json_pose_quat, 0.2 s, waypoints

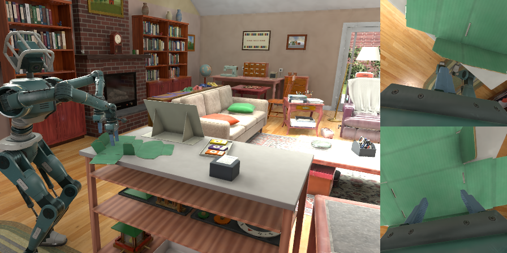R 530 -31 61, 10 1 -99, 2 -100 0, 80. L 370 165 69, -1 1 -100, 2 -100 -1, 0. Base. Camera 1056 -1677 608, -4 97 -26, 100 4 2
{"right": {"position": [0.530, -0.031, 0.061], "rotation": [0.003, -0.999, -0.009, -0.051], "gripper": 0.080}, "left": {"position": [0.370, 0.165, 0.069], "rotation": [0.007, -1.000, -0.011, 0.003], "gripper": 0.000}, "base": [0.000, 0.000, 0.000]}

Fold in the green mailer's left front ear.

{"right": {"position": [0.529, -0.033, 0.034]}, "left": {"position": [0.377, 0.165, 0.048], "rotation": [0.006, -1.000, -0.011, 0.002]}}
